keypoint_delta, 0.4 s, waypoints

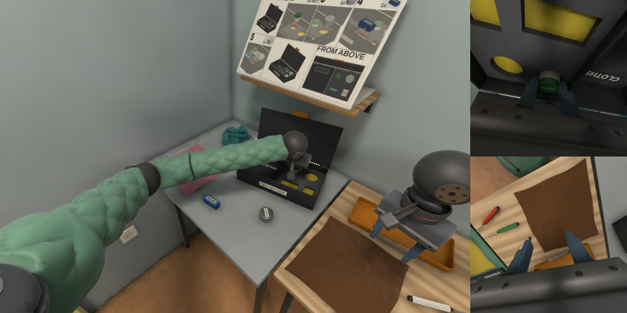R 342 462 254, 0 100 0, -57 0 82, 59. L 245 611 679, 25 86 44, -86 0 51, 35. Base. Head 20 39. Camera 675, 0 63 77, 100 0 0

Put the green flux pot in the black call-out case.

R499500500501500500501500501 L501502501487500508513500492 B500500500 E500499
